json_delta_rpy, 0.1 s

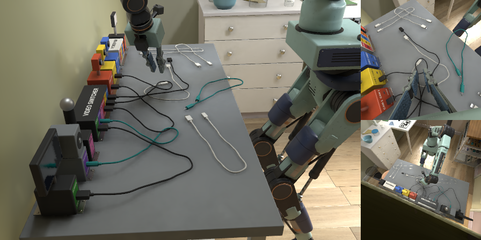R 565 61 900, -16 -47 -87, -94 33 0, 18. Base. Camera 516 1093 1313, -2 -86 -51, -100 3 -2

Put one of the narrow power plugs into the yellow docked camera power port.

{"arm": {"position": {"x": -5.1, "y": -4.7, "z": -2.4}, "rotation": {"roll": 0.4, "pitch": 0.1, "yaw": -4.3}, "grip": 0.11}}
